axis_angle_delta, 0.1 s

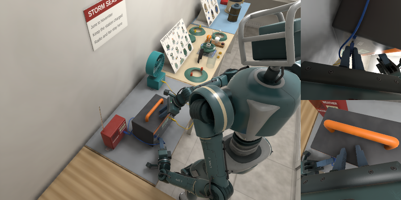R 326 258 176, 28 56 -78, 89 -45 0, 26. L 227 303 53, 94 -34 -7, 10 5 99, 8. Base. Camera -281 587 1053, 62 -26 -74, -40 -92 -1

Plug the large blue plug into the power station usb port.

right position: 0.1 0.0 -1.4; rotation: -0.96 0.26 -0.04 1.5; gripper: 2.6
left position: 1.1 0.8 -0.1; rotation: 0.48 -0.38 0.79 1.3; gripper: 0.0
base: 0.0 0.0 0.0
